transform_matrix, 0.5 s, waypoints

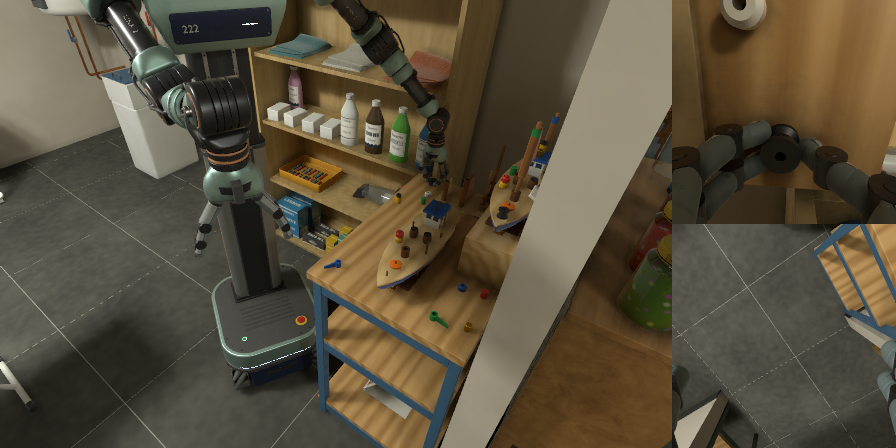R 615 -88 353, 0 0 -100, 0 100 0, 126, tips 0 -75 146, 12 74 147, -12 74 147. L 139 668 19, 1 7 -100, -86 -50 -4, 17, tips 0 18 146, 12 -17 147, -12 -17 147. Base. Camera 1148 -138 785, -73 30 -62, 38 92 0
right matrix: -1.000 0.000 -0.002 0.615 0.000 1.000 -0.002 -0.088 0.002 -0.002 -1.000 0.353; gripper: 0.126; thumb: 0.000 -0.075 0.146; index: 0.012 0.074 0.147; middle: -0.012 0.074 0.147
left matrix: 0.506 -0.863 0.010 0.139 -0.861 -0.504 0.070 0.668 -0.056 -0.044 -0.997 0.019; gripper: 0.017; thumb: 0.000 0.018 0.146; index: 0.012 -0.017 0.147; middle: -0.012 -0.017 0.147
base: 0.000 0.000 0.000

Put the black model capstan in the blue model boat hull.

left matrix: 0.498 -0.867 0.009 0.143 -0.865 -0.497 0.069 0.664 -0.055 -0.042 -0.998 0.032; gripper: 0.000; thumb: 0.000 0.001 0.138; index: 0.012 -0.004 0.142; middle: -0.012 -0.005 0.142
